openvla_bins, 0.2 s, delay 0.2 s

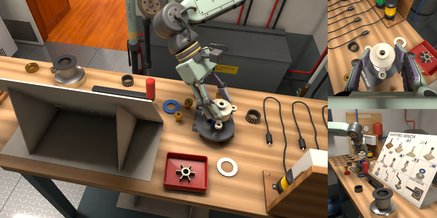R 146 -11 627, 54 81 25, -65 58 -50, 57. Base. Camera 587, 2 -64 -77

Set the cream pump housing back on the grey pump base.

128 133 135 128 128 128 103 128 128 128
